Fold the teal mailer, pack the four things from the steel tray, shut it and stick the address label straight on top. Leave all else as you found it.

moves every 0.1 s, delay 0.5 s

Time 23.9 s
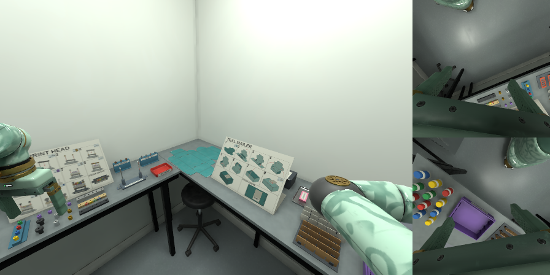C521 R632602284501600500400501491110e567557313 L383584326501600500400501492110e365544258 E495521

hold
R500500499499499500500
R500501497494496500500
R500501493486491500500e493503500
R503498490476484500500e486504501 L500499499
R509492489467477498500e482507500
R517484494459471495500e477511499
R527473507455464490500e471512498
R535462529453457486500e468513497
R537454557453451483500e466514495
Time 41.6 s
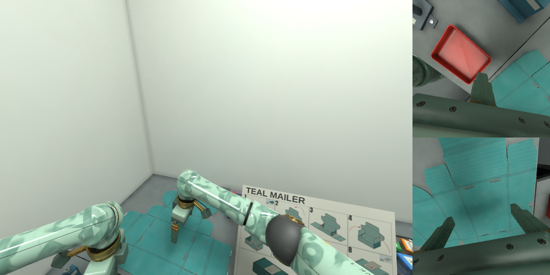C521 R474628351484599506466500406110e542579307 L432629310495600493482506598000e376570272 E495521

B505503497
B504502498
B503502498
hold
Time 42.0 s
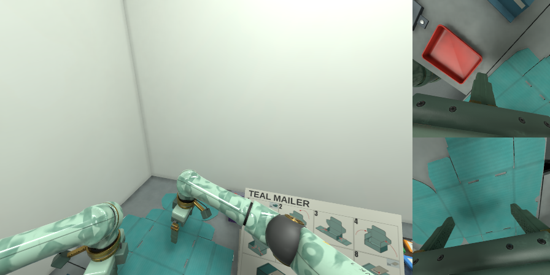C521 R474628351484599506466500406110e542579306 L432629310495600493482506598000e377570271 E495521

hold
hold
hold
hold
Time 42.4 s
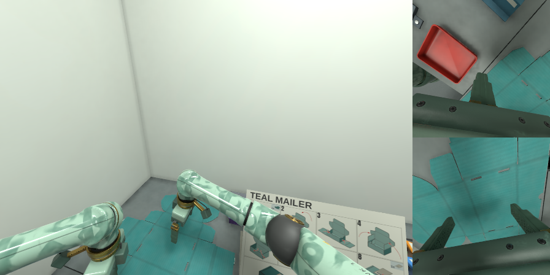C521 R474628351484599506466500406110e542579306 L432629310495600493482506598000e377570271 E495521

R500499500
hold
hold
hold
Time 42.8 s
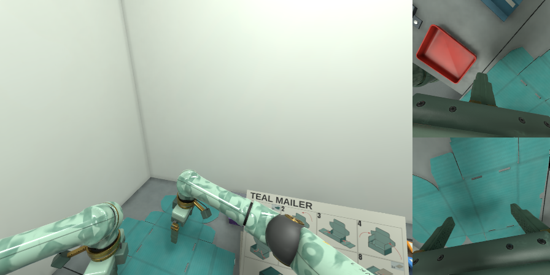C521 R474628351484599506466500406110e542579306 L432629310495600493482506598000e377570271 E495521

E501506
E505527
E510557
E515586
E517599
E516590
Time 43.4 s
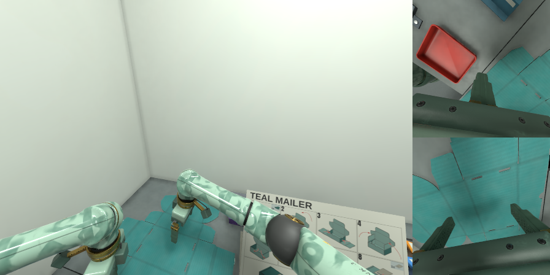C521 R474628351484599506466500406110e542579306 L432629310495600493482506598000e377570271 E495521

E511561
hold
hold
hold
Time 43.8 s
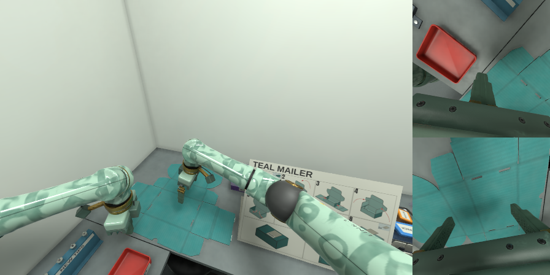C538 R480623354484599506461500408110e546573306 L436624314495600493487506599000e379565278 E498538

hold
hold
hold
R501512502500500500473 L500512501
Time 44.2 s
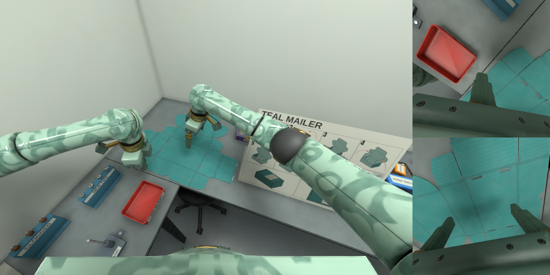C550 R485619357484599507458500409110e549570306 L439620319494600493491506599000e381561285 E500550

R502525505500500500460 L500524503
R502531507500500500463 L500530504
R501529507 L500528504
R501524504 L500523502
R501519500 L501518500
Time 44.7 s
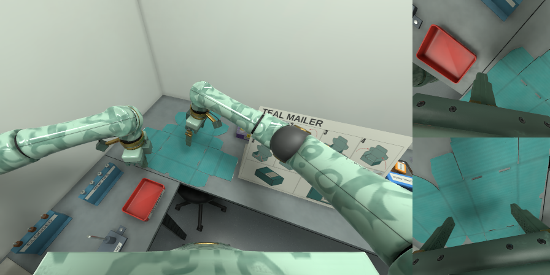C550 R485623357484599507458500409078e548570306 L439624319494600493491506599000e381562285 E500550

R501515500 L500516500
R500515500 L500515500
R499513499 L500513499
R500511499 L500510499
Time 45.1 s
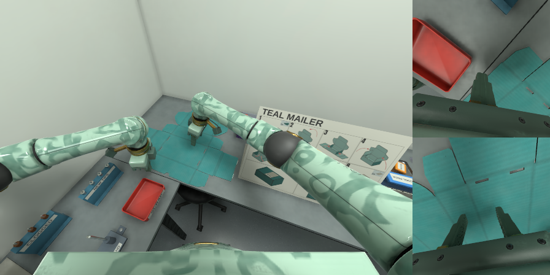C550 R485633360484599507458499409056e544573304 L439634321494600493491507599000e383568284 E500550

R501509500 L501508499
R501509500 L500507500
L500506500
hold
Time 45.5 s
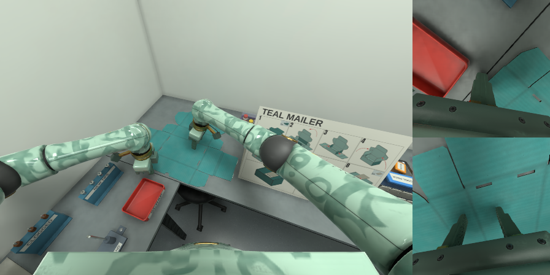C550 R485639360484599507458500409056e542575302 L439640321494600493491506599000e385571283 E500550

R500509499
hold
L500506501
L502504505
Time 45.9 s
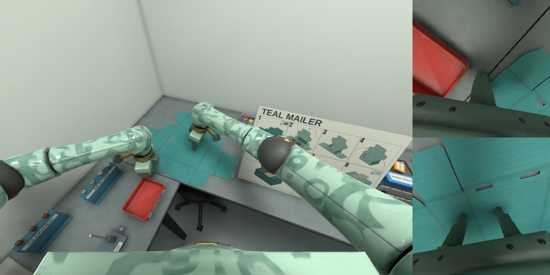C550 R485641361484598508458501409056e541576303 L439642321495600494491505599000e385573284 E500550

R500510500 L503501509
L504500511
L503498508
L501494504
R500510499 L502489504
L502484505
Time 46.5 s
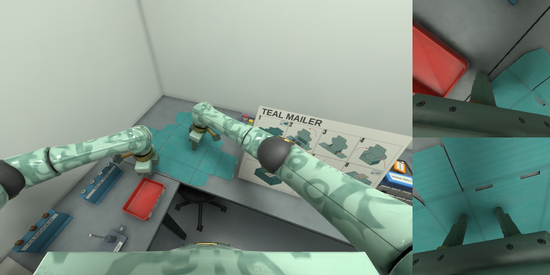C550 R486641361485598508458501409056e541575303 L440642323494600493491506599000e386573285 E500550

L503480507
L505478510
L507477514
L508478518
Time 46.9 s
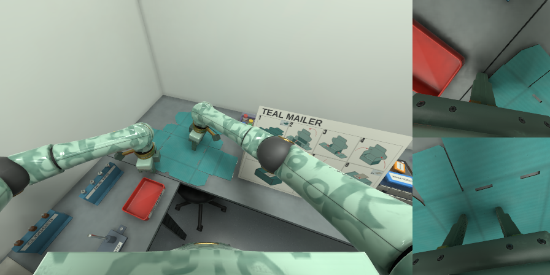C550 R485641361485599508458501409056e541575303 L440640324494600493491507599000e386572286 E500550

L509481521
L511489525
L513496529
L513504530
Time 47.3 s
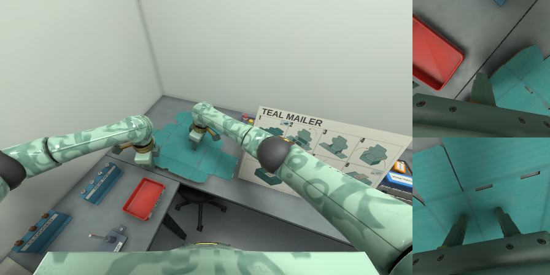C550 R486641361485599508457501410056e541575303 L441632326494600493490507599000e387568289 E500550

L512509529
L510511525
L509512522
L506513517
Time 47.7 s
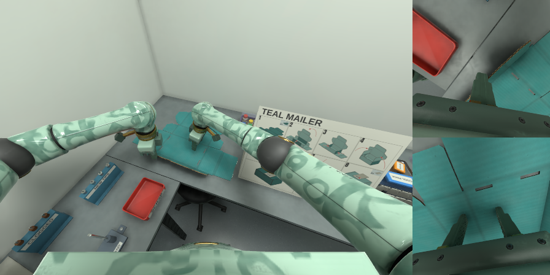C550 R485641361485598508457501410056e541575303 L446626337494600493491507599000e392565295 E500550

L503511510501501500500
L495503493501505499500
L487495476501509498500
L480495468501512498500
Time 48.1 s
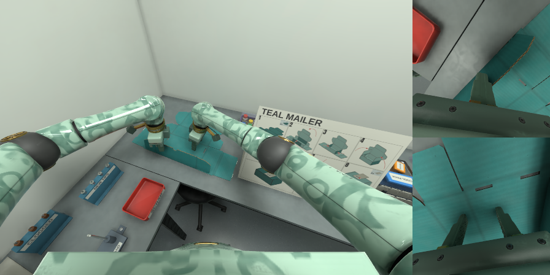C550 R485641361485598508457501410056e541575303 L449629345494600493491507599000e401567299 E500550

L476500470501515498510
L472506475501516498508
L469511481501516498514
L466514491501517498500
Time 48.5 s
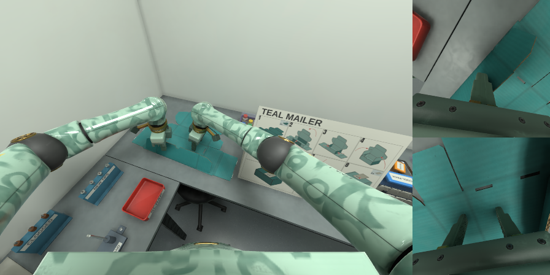C550 R485641361485598508457501410056e541575303 L448630343495600495497505600000e398568297 E500550

L465516500501516498522
L464517506501513498500
L467516509501509499500
L479510507501505500500
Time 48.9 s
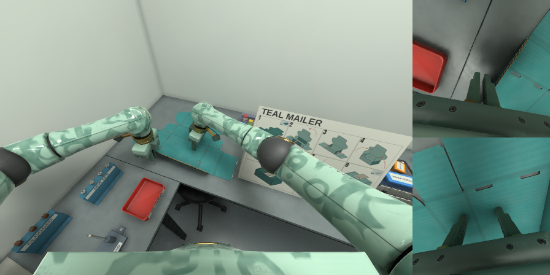C550 R485641361485599508457501410056e541575303 L436633331498600498522502597018e385569286 E500550

L492504504500502500500
hold
L500500501
L501500502500500500518
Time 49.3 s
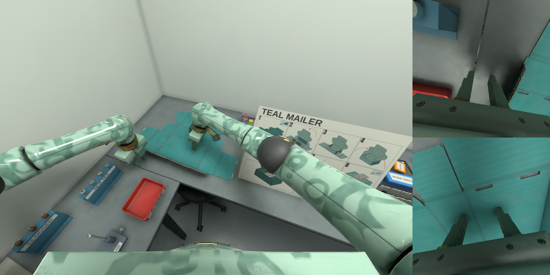C550 R485641361485599508457501410056e541575303 L423639333500600500537500593028e378570278 E500550

L504500512
L507500522500501500529
L508501523
L507501518500500500506
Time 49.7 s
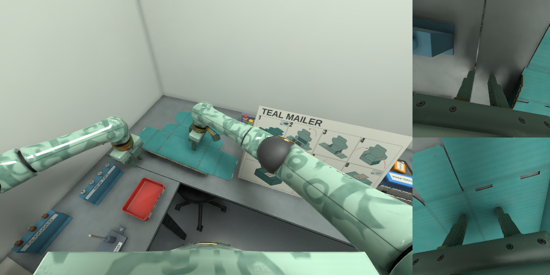C550 R485641361485599508457501410056e541575303 L421639334500600500539500592028e378570278 E500550

L505501514
L505500513500500500506
L508500514
L512500513500500500507
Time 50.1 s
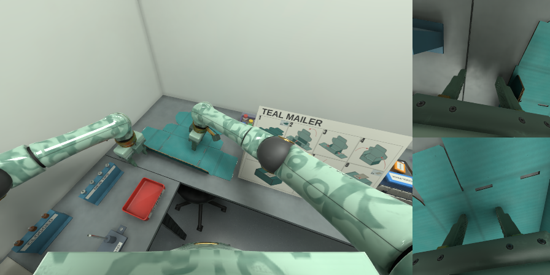C550 R485641361485599508457501410056e541575303 L424639341500600500540500592064e382571282 E500550

L517501510
L520501507
L522500503
L523500500500500500484
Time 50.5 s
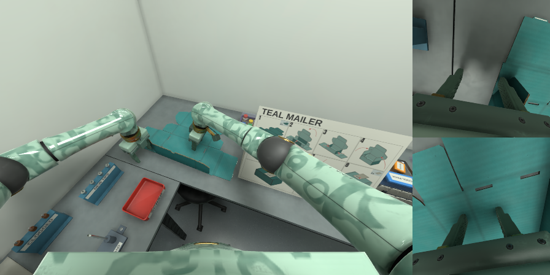C550 R485641361485599508457501410056e541575303 L426639345500600500540500592069e387572286 E500550

L522501498
L520502496500500500480
L519501495
L516501494500500500480
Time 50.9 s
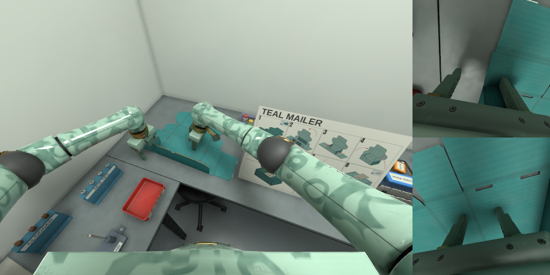C550 R485641361485599508457501410056e541575303 L434639348500600500540500592076e392573290 E500550

L513501495
L509501496499501500480
L506501497
L505500498
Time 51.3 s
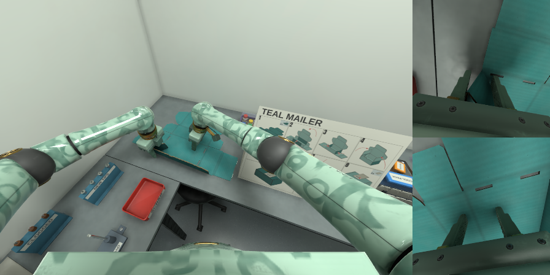C550 R485641361485599508457501410056e541575303 L442639346500600501540499592041e395574292 E500550

hold
hold
hold
R498507495 L501500495
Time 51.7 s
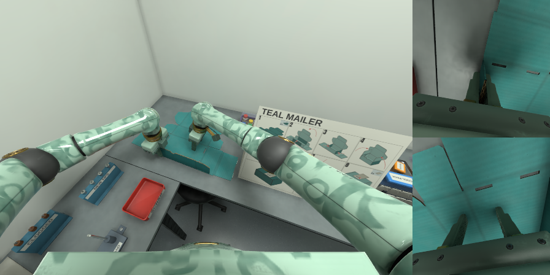C550 R486641360485599508458501409056e541575303 L446639345500600501539500592009e397574293 E500550

R495504489 L498500489
R489504480 L493500481
R486504474 L487500475
R486504473 L486500475
R488505477 L488500479499501500510
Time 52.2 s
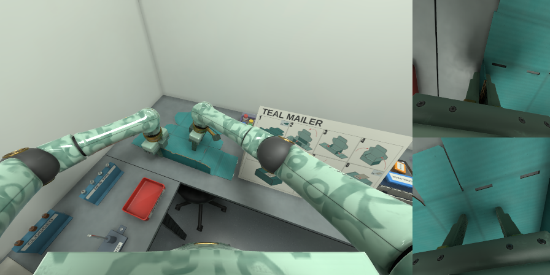C550 R486641360485599508459501409056e541576302 L446639343500600501539500592009e396574292 E500550

R493507486 L493500487499501500509
R497509493 L497497495
R499510496 L499481500
L500463502500499500497
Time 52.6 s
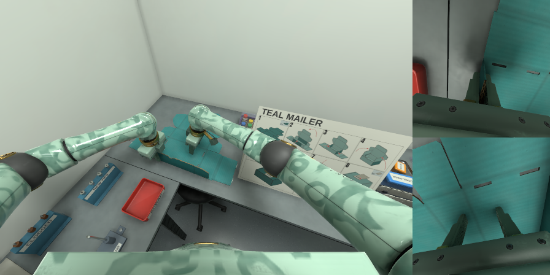C550 R481641352485599508458501409056e544580300 L443639336500600501539499592009e389574286 E500550

L501453507501495501500
L501456513501491502495
L501473526501488502500
L498493538502485502497
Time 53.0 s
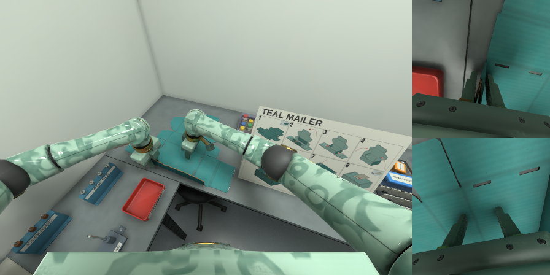C550 R479641348484598508458501409056e544581300 L440637331500600500540500592018e385572284 E500550

L493507543503484502500
L489511543504483502495
L486512543504483502500
L485513542504483502500
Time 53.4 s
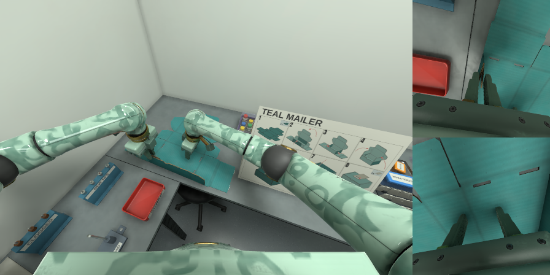C550 R479641349484598508458501409056e544581300 L440620337498600502530498595010e386564290 E500550

L485513542505484502500
L485514542505484502500
L486516541505484502500
L487520538505484501500
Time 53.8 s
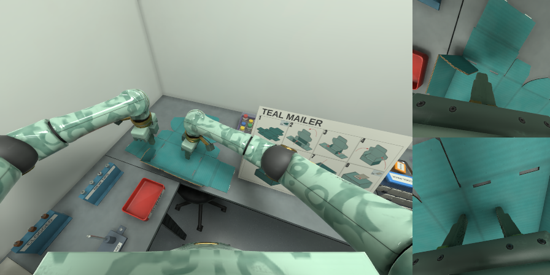C550 R479641348485598508458501409056e544581300 L437623352495600505510496599000e394565296 E500550

L490525527504489501500
L493528516503494501500
L496524507
L498516503
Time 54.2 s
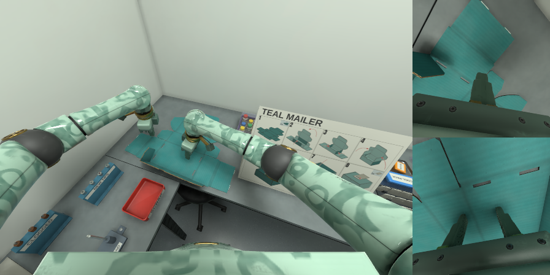C550 R479641348485598508458501409056e544581300 L432629369491599508486491599000e406566302 E500550

L499508501
hold
hold
L509502499
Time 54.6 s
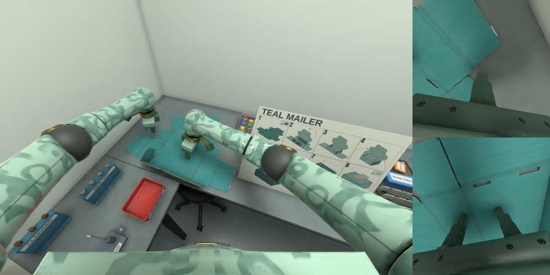C550 R479641348485598508458501409056e544581300 L428640379489599511473487595000e418568305 E500550

L516501498
L516500498
L507498499
L506495499
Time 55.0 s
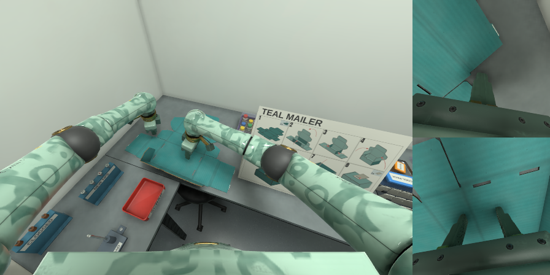C550 R479641349484598508458501409056e544581300 L428641379489599511473486595000e419569305 E500550

L506492499
L507488499
L509485498
L511483497
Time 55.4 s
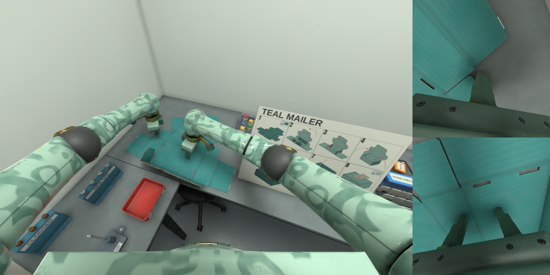C550 R479641348485599508458501409056e544581300 L432641379488599511473485595000e419569305 E500550

L513483496
L516485495
L518488494
L522493493
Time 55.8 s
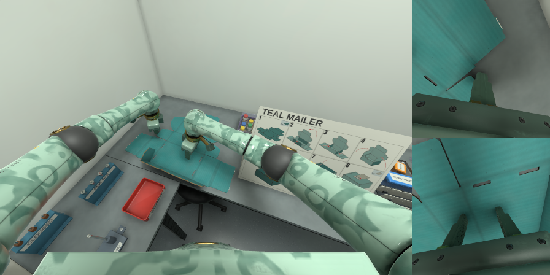C550 R479641348485599508458501409056e545581300 L432637378487598512473485595000e417568305 E500550

L525499491
L526505490
L522506491
L519508492
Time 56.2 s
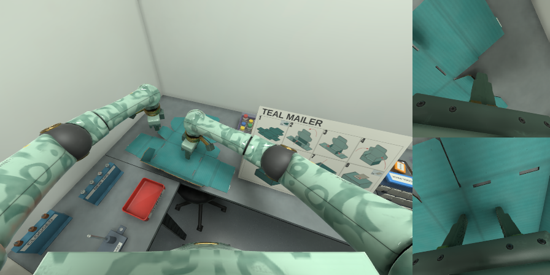C550 R479641348485599508458501409056e544581300 L436630377487598512473485595000e414566305 E500550

L517511493
L515513494
L511515495
L508515497
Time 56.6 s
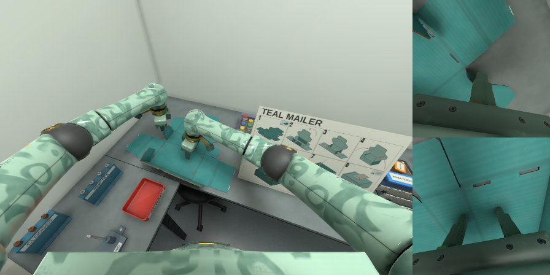C550 R479641348484598508458501409056e544581300 L447629372488599511473486595000e416568305 E500550

L506515498
L504513499
L502507498500500500510
L502489495500502499508
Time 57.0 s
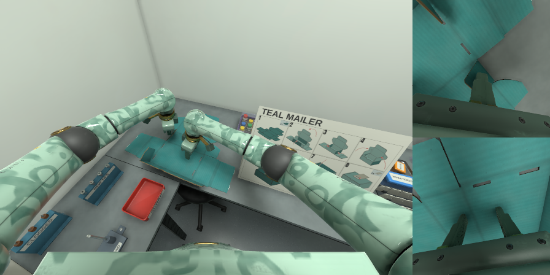C550 R479641348484598508458501409056e544581300 L453633370488599511473486595000e419570305 E500550

L501473492498504498514
L501474489496508496500
R499506497499500500497 L502484486495512495531
R499488497 L502494483495514494500e482498495
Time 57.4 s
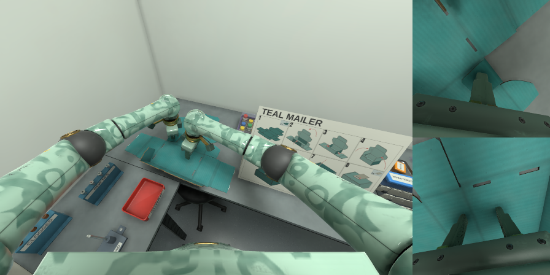C550 R479641348485598508458501409056e544581300 L455639369488599511473486595000e421572304 E500550

R499467496499500499491 L501498481495514494537
R501449494499500499500e511481513 L502500480495514493500
R502449485499499498494 L503502480495514493516
R504464469498499497500 L503503480496514493500
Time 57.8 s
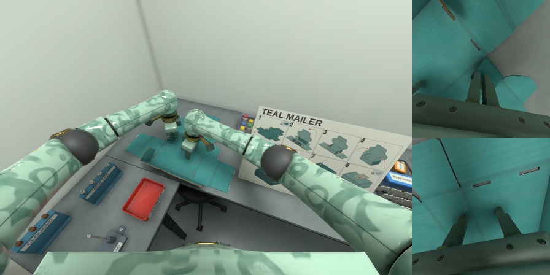C550 R479641348485598508458501409056e544581300 L456630365493599509481490598006e414570303 E500550

R504481453498499497493 L503504480496514493500
R505493444498500497500 L503504480496514492500
R505498441498500497494 L502505481497514492500
R505500441498499497500 L502507482498514492500
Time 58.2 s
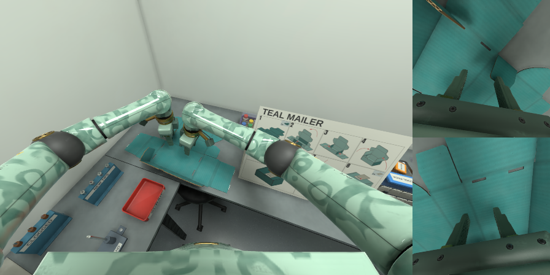C550 R479627346486599507458500409041e549575304 L457629357503600503501497600066e408571300 E500550

R505500441498499497500 L502510482498514492503
R505503442498499497500e503502499 L502514485498511494500
R505509445498499497500e499507496 L502518489499507496500
R504526460498499497500e498518490 L501518493500504498500
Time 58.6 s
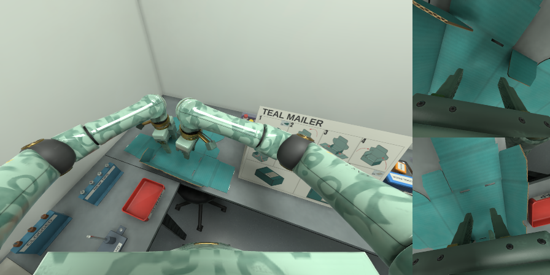C550 R481620327490599506458501409028e556576304 L458631349514599496521501598069e402574296 E500550

R502540476498500497500e498526483 L500514498500501499500
R501544489498500498500 L500511500
R501537496 L500509500500500500500
R501522500 L500510499
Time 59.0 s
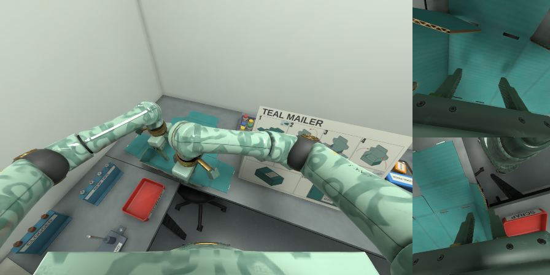C550 R482621303493600504460501409028e558577303 L459636342522597490538500593072e400578292 E500550

R500508501500500500500
R500501501
hold
hold
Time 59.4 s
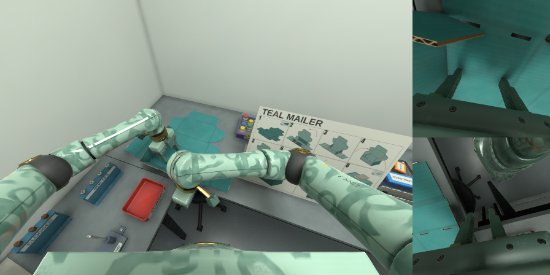C550 R483638295497600502460500408028e557587297 L459641342524597490540500592073e401580292 E500550

hold
R499500502
R499500503
hold
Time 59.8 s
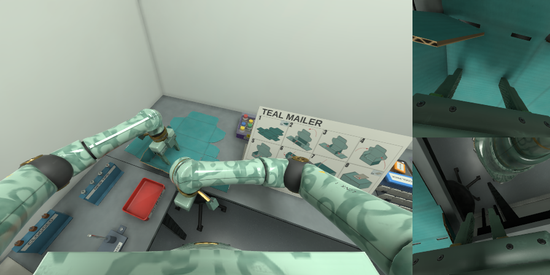C550 R483640295497600502460500408028e557589296 L459641342524597490540500592073e401580292 E500550

hold
hold
R505500510500500500518
R509500518500499500530
R510500519
